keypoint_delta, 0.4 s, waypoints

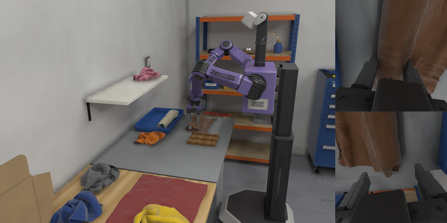R 198 650 1999, 8 100 -2, -95 8 29, 88. L 152 697 1831, -9 100 2, 95 9 -29, 52. Base. Camera 732, -1 32 95, 100 3 0

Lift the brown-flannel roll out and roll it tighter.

R510503489473514508472489508 L455503514565474481579516477 B500500500
